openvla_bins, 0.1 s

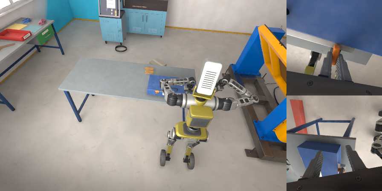R 733 -65 1633, -11 39 91, 2 92 -39, 52. L 491 -8 1769, -3 69 73, 100 7 -3, 12. Base. Camera 1386, 2 -68 -73

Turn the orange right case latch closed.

128 128 128 128 128 128 121 128 128 128 128 130 131 0 128 128 128
